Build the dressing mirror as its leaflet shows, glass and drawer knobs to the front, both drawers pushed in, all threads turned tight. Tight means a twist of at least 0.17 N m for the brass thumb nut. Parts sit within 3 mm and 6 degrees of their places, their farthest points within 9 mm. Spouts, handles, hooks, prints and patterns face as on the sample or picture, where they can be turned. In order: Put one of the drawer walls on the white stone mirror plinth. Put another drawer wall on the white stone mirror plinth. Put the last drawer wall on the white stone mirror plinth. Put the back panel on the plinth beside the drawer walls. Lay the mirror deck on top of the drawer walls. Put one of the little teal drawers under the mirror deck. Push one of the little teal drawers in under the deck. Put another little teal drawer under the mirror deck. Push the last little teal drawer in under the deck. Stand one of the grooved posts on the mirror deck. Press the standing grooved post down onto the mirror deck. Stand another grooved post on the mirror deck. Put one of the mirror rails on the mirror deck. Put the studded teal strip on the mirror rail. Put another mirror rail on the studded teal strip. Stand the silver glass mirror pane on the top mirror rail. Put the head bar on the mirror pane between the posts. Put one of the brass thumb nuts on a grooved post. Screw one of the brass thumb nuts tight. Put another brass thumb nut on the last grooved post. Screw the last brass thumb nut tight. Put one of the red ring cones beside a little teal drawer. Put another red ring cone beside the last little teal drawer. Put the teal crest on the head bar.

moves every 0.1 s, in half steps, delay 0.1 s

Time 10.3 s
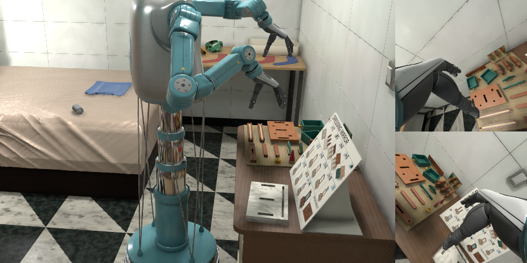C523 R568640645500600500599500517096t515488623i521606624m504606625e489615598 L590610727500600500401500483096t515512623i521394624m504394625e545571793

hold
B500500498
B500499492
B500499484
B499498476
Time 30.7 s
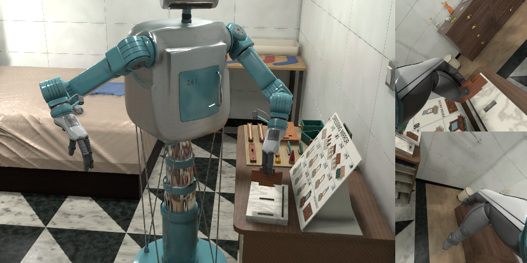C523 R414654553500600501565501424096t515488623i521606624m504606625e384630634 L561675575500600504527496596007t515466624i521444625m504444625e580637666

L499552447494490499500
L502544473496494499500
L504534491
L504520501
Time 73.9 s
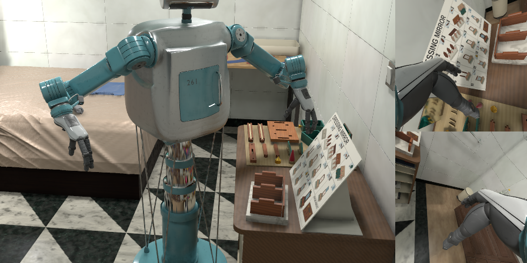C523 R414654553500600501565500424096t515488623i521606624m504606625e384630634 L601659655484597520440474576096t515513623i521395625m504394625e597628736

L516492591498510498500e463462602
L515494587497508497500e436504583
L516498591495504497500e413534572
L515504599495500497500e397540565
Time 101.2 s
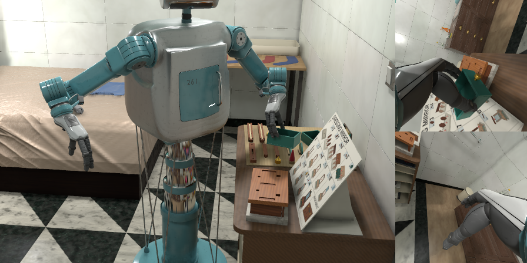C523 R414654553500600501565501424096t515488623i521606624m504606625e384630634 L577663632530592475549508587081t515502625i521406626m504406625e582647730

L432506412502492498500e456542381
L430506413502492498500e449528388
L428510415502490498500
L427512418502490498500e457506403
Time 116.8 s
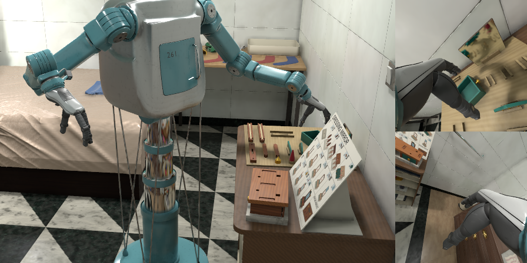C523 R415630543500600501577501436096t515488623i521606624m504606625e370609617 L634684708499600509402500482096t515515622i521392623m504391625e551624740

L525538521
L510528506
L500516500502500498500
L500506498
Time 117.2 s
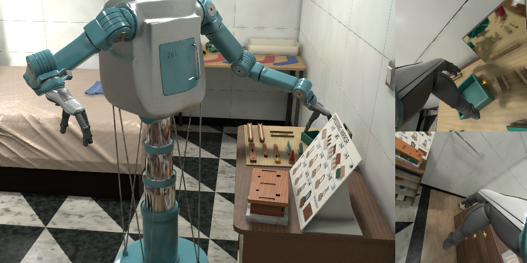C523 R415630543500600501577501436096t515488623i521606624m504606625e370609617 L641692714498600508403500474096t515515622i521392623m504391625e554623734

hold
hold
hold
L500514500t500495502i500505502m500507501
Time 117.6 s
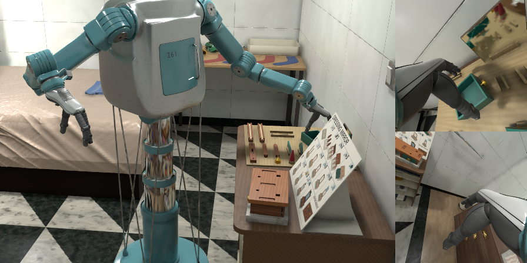C523 R415630543500600501577501436096t515488623i521606624m504606625e370609617 L641693713498600508403501474096t515515622i521392623m504391625e554623734

L500530498t500489503i500511503m500512501
L500534498t500489502i500511502m500512500
L500528498t500492501i500509500m500512500
L498518498t500495500i500508500m500505500
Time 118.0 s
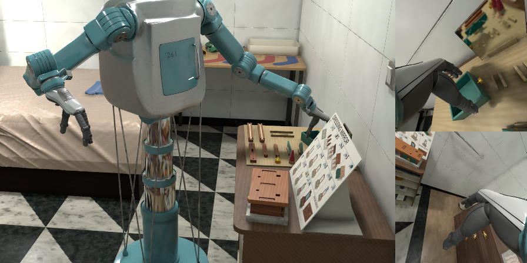C523 R415630543500600501577501436096t515488623i521606624m504606625e370609617 L641698713498600508403500474085t515504625i521404626m504404625e555623731

L500510500t499500500i500499500m500501500
L498510500t500493501i500501501m500501500
Lt501486502i500506501m500504500
L500504500t501482501i500510501m500506500
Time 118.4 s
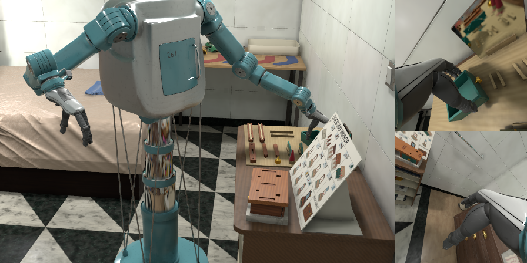C523 R415630543500600501577501436096t515488623i521606624m504606625e370609617 L641700713498600508403501474082t515502625i521405626m504405625e555623729

Lm500507500
L500502500i499509501
Lm500507500
hold
Lt502484501
L500504500
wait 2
L500488500
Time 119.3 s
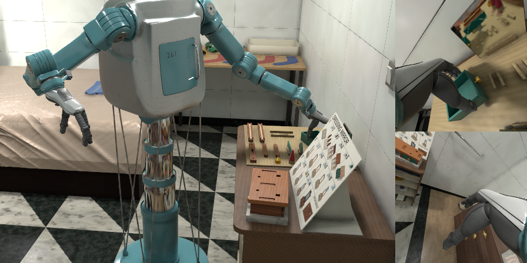C523 R414630543500600501577500436096t515488623i521606624m504606625e370609617 L641700713499600508403501474081t515501624i521406626m504405625e556623728

L498470498
L493444495500510500500e491496551
L483426487500524500500
L462422474500532500500t499484501
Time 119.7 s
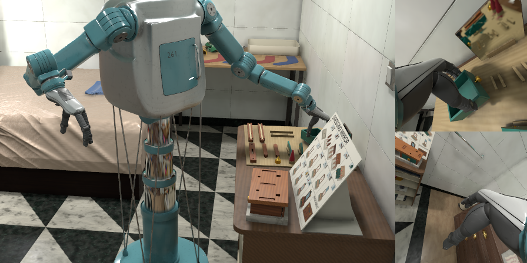C523 R415630543500600501577501436096t515488623i521606624m504606625e370609617 L640694713499600508403501476081t516501625i521406626m504405625e554623734

L442428457500536500500
L427440446502536500500
L419450440502536500500
L415462439502538500500
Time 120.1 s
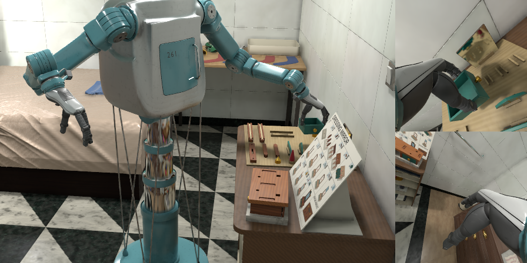C523 R415630543500600501577501436096t515488623i521606624m504606625e370609617 L629680705502600509400502501081t515501625i521406626m504405625e548622748

L415470437500538500500
L412476433500536500500e488496521
L412478433500536500500
L414484433502536500500
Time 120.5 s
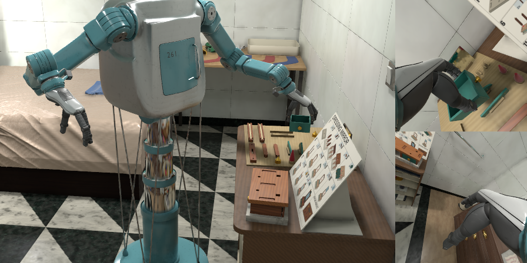C523 R415630543500600501577501436096t515488623i521606624m504606625e370609617 L609672689505599509405502531081t515501625i521406626m504405625e544622755

L413488431502536500500
L415490430500536500500
L415490430500536500500
L415492430502536500500
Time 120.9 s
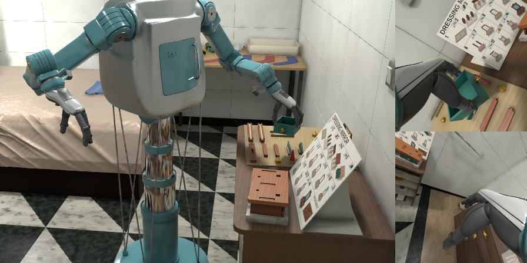C523 R415630543500600501577501436096t515488623i521606624m504606625e370609617 L591670675509599508416503555081t515501625i521406626m504405625e542624753

L415496430502536500500
L415498430500536500500
L417500428500536500500
L417502428500536500500
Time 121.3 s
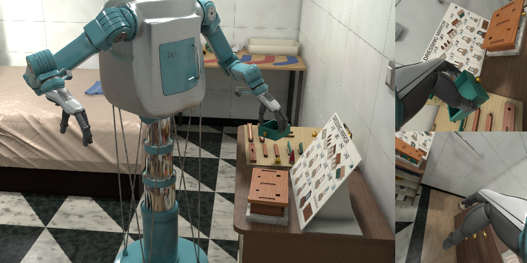C523 R415630543500600501577501436096t515488623i521606624m504606625e370609617 L575669662511599507431503573081t515501625i521406626m504405625e540627748

L419504428502536500500
L421506427502536500500e501516447
L420508425500536500500t498484501i501509501
L420512425500536500500
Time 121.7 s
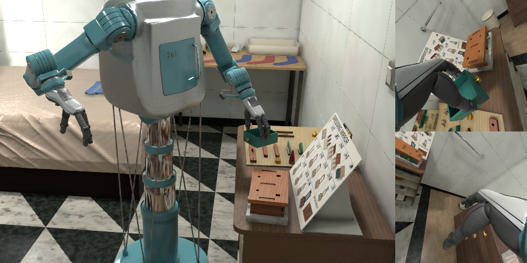C523 R415630543500600501577501436096t515488623i521606624m504606625e370609617 L558670646513599505453502588081t515501625i521406626m504405625e539632737

L422514425500536500500
L424518422500536500500
L428522421500536500500
L432530423502536500500t501484501i499509501
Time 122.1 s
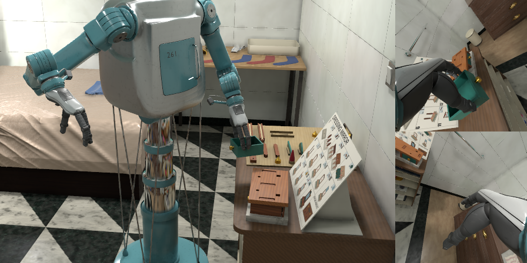C523 R415630543500600501577501436096t515488623i521606624m504606625e370609617 L542673629515599502478501597081t514501624i522406626m504405625e537635724

L440538423502536500500
L454550428500536500500
L472560436500534500500
L497566458500526500500
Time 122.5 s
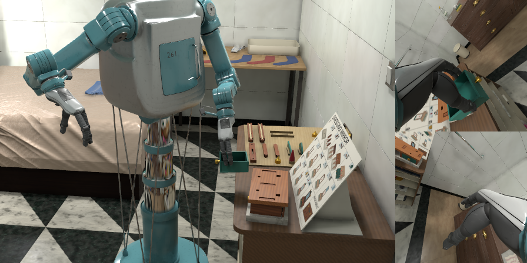C523 R415630543500600501577501436096t515488623i521606624m504606625e370609617 L528683611516599499508500600081t514501624i521406626m504405625e536634705

L516564478498518500500
L521550491
L516532497t502484501
L506514499500500500500
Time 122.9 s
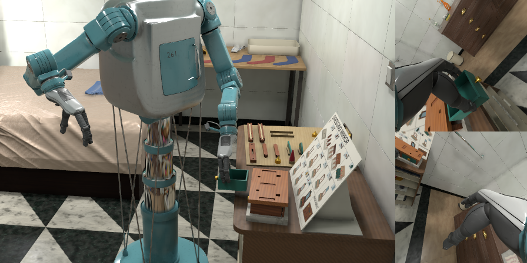C523 R415630543500600501577501436096t515488623i521606624m504606625e370609617 L530694606515599497519500598081t514501624i521406626m504405625e537633702

L502504500
hold
hold
hold
L506506499499502496500
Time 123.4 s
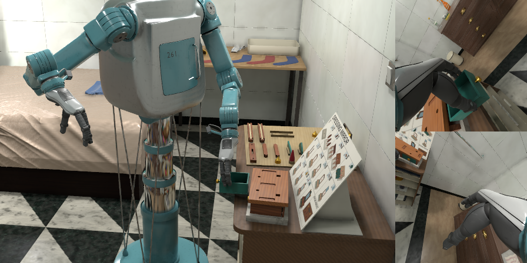C523 R415630543500600501577501436096t515488623i521606624m504606625e370609617 L531696606515599497519500598081t516501625i521406626m504405625e537633701

L512510497498502492500
L507512496498502492500
L504512499
L506504501501504504500
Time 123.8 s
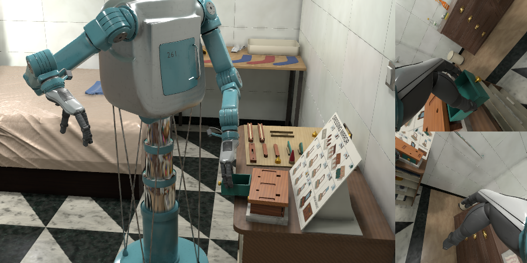C523 R415630543500600501577501436096t515488623i521606624m504606625e370609617 L533698606519598496520500598081t516501625i521406626m504405625e536633700

L513496503502508508500
L517496504501508506500
L513498505500508502500
L508498507500506502500
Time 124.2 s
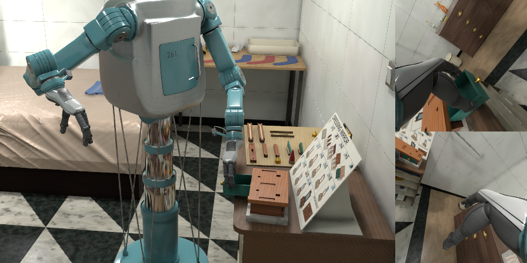C523 R415630543500600501577501436096t515488623i521606624m504606625e370609617 L535698606516599495526500597081t516501625i521406626m504405625e541631700

L506496507501502504500t499484501
L511496502500496502500
L515498493500492502500
L518500488502490502500
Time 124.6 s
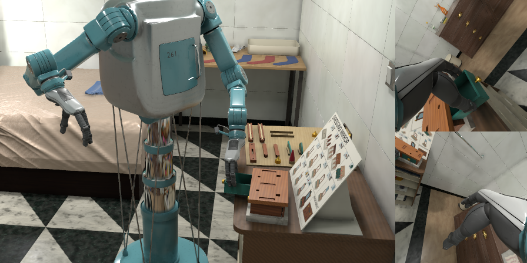C523 R415630543500600501577501436096t515488623i521606624m504606625e370609617 L537697607514599496524501597081t515501625i521405626m504405625e542630700

L520498488502490502500
L525496491500494502500
L525498493
L525500495
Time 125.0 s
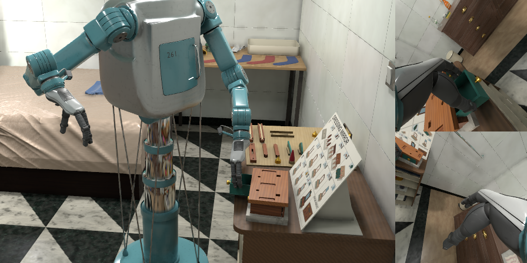C523 R415630543500600501577501436096t515488623i521606624m504606625e370609617 L541697605513599497520500598081t515501625i521406626m504405625e542629698

L523498495
L518500496
L512500497
hold
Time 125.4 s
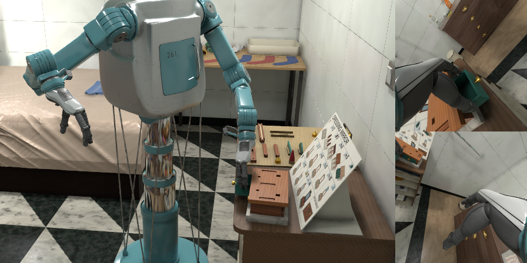C523 R415630543500600501577501436096t515488623i521606624m504606625e370609617 L546697604512599497520500598081t515501625i521406626m504405625e544628697

L502500500
hold
Lt501484501
hold
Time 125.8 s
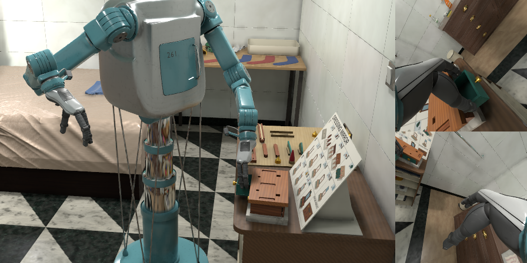C523 R415630543500600501577501436096t515488623i521606624m504606625e370609617 L546697604513599497520500598081t515501625i521406626m504405625e544628697

hold
Lt500492501i500505500m500504500
L500502500t499500500i500501500m500500501
Lt500501500i500499500m500499500
L498500500t500501500i500498500m500498500
L484498503t500501500i500498500m500498499
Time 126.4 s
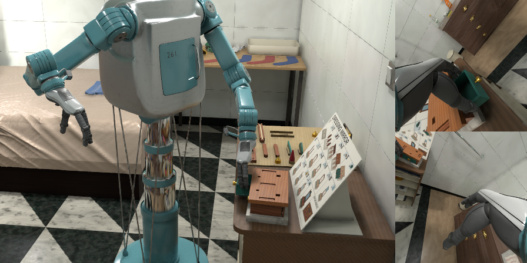C523 R415630543500600501577501436096t515488623i521606624m504606625e370609617 L546697604513599497520500598084t515503624i521404626m504404626e544628697

L469500507t500502501i500497501m500497500
L448502515t500508499i500492499m500491500
L438504526500500498500
L448510544498500490500
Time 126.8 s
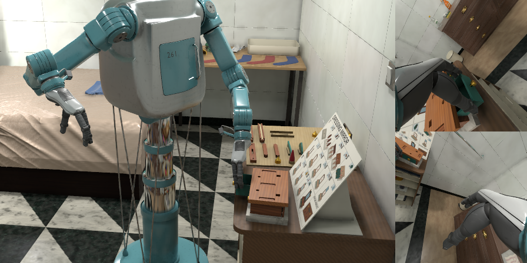C523 R415630543500600501577501436096t515488623i521606624m504606625e370609617 L540697605513599497520500598093t515507624i521399626m504399625e542630699

L464518561497500486500i500498499
L479520566497500484500e483518565
L492518557497498486500e489512555
L511512532498498492500e500504531
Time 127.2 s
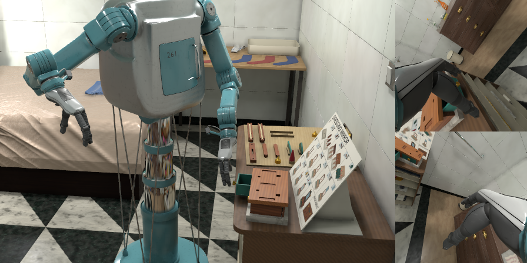C523 R415630543500600501577501436096t515488623i521606624m504606625e370609617 L531700616521598495520500598096t515512623i521397625m504394625e537635711

L529506510501500496500
L546500494
L553500491
L555502490
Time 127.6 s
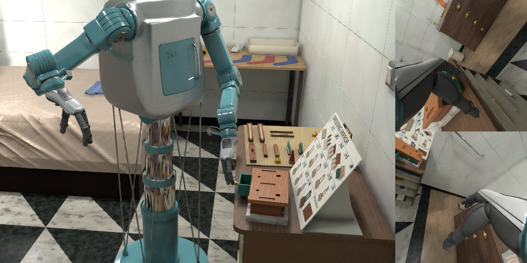C523 R415630543500600501577501436096t515488623i521606624m504606625e370609617 L537701620526597495519500598096t515512623i521398626m504394625e539634715

L549500489
L539500492
L527500494m500499500
L518500496
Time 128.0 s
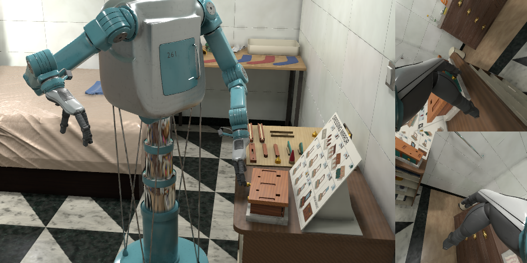C523 R415630543500600501577501436096t515488623i521606624m504606625e370609617 L547701618526597495519500598096t515512623i521398626m504394625e544631712

L514498497
L508500498
hold
hold
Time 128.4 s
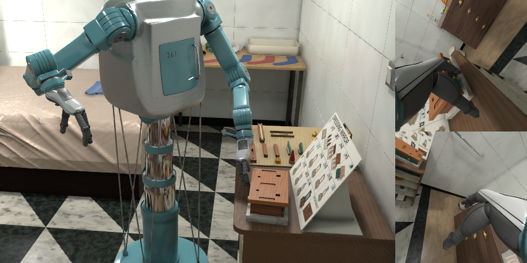C523 R415630543500600501577501436096t515488623i521606624m504606625e370609617 L550701618525597495520500598096t515512623i521398626m506394625e546630711

hold
Lm498499500
Lm497499500
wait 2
L504500499m499501500
Li498496499m499514500
Li496496498m499544487
Li495497499m500559463
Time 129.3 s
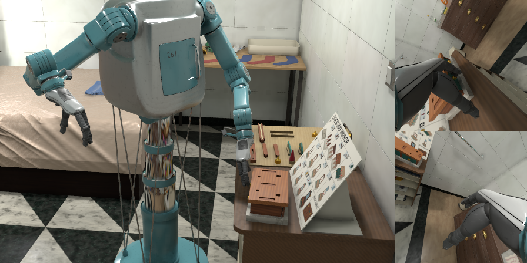C523 R415630543500600501577501436096t515488623i521606624m504606625e370609617 L550701617525597495520500598096t515512623i520396625m505402625e546630711

Lm501542455
Lm502518468
hold
Lm501502493
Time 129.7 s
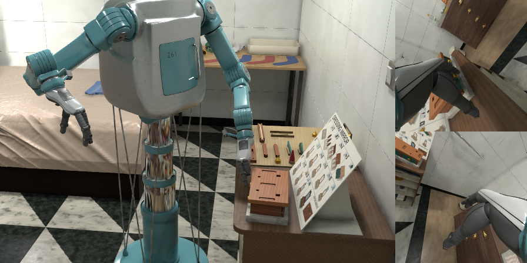C523 R415630543500600501577501436096t515488623i521606624m504606625e370609617 L550701618526597495519500598072t515512623i516395624m506456580e546630711

hold
hold
hold
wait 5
L492490500t500498501i499507502
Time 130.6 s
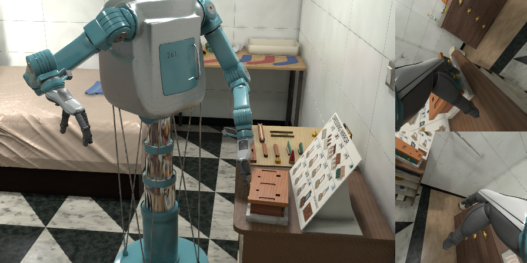C523 R415630543500600501577501436096t515488623i521606624m504606625e370609617 L550701618526597495519500598071t515512623i516395624m507457575e546630711

L484476501498500500500t500493501i499513501
L484454503t501488501i500516501
L491438504500498500500t500487501i500511500
L499442513500494500500i500511500
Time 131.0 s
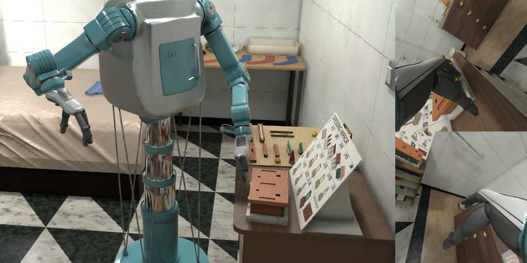C523 R415630543500600501577501436096t515488623i521606624m504606625e370609617 L547694618525597494519501598056t515504624i515410625m507457575e546630714

L506458527498488502500i500511500
L512474557499478504500t500497498i500504500
L520482584497470505500t500493499i500504500
L524488601497466505500t500490500i500503500
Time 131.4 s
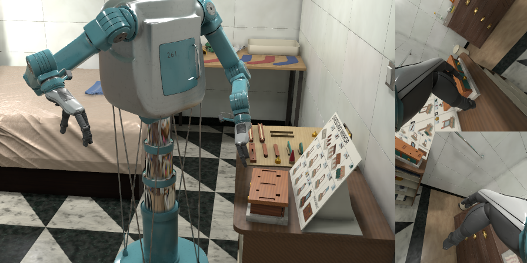C523 R415630543500600501577501436096t515488623i521606624m504606625e370609617 L548686624524597496510501599042t515496625i515420625m507457575e547630721

L527492607497466505500t501500500i500502500
L527494607497470503500t500496500i500507499m500500499
L527496607497472503500t500499500i500501500
L527498607497472505500t500496500
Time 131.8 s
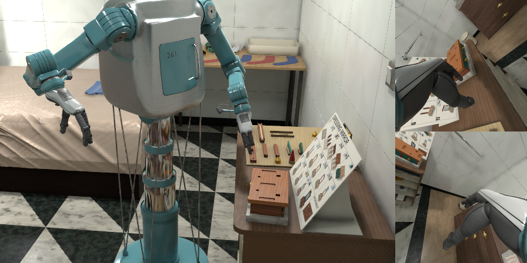C523 R415630543500600501577500436096t515488623i521606624m504606625e370609617 L554684649522598499484505599033t515489625i515425625m507457574e542626748

L527498607497474505500t500496500
L527498607497476505500t500495500i500504500e496442587
L528500609497476505500t500498500i500499500
L528500609499476504500t500499500
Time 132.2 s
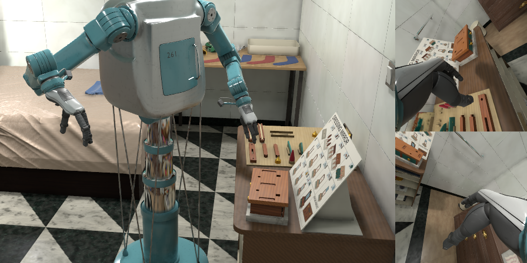C523 R415630543500600501577500436096t515488623i521606624m504606625e370610617 L560683672518598500465506594028t515484625i515425625m507457574e540614767

L527502607499476504500
L527502607497474505500
L527502607497474507500
L528504609499472506500
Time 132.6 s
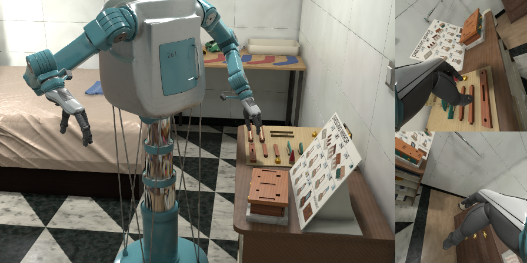C523 R415630543500600501577500436096t515488623i521606624m504606625e370610617 L565684692515599500451507587029t515484625i515423625m507457574e538603777

L528506609499470504500
L528506609499468504500
L526508609499466504500
L527508607499464504500
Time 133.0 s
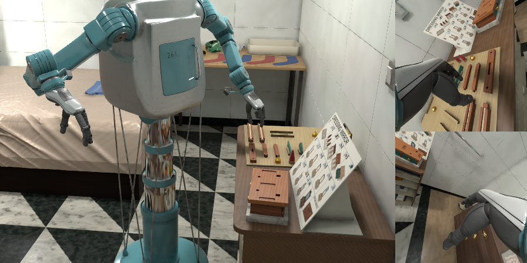C523 R415630543500600501577500436096t515488623i521606624m504606625e370610617 L570684715510600501433506574029t515484625i515423625m507457574e531592786

L527510605499464504500
L525510599499464504500
L525512595499462504500
L524514591499462504500
